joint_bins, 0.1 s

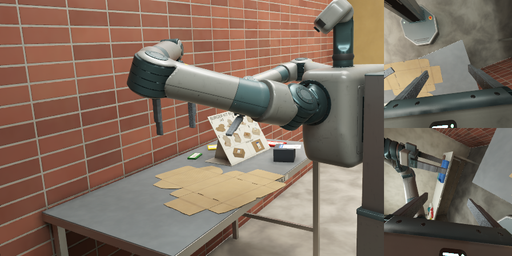R joints 99 24 -98 116 -27 24 22, 404 173 379, -36 87 -34, 22 -28 -94, 128. L joints 139 69 -117 123 114 -98 51, 434 391 376, 0 0 -100, 0 100 0, 128. Torso joints 734. Base. Camera -583 1151 624, 76 -62 -20, -64 -77 -6

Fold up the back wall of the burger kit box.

128 128 124 132 140 107 146 255 128 128 128 128 128 128 128 255 128 128 128 128
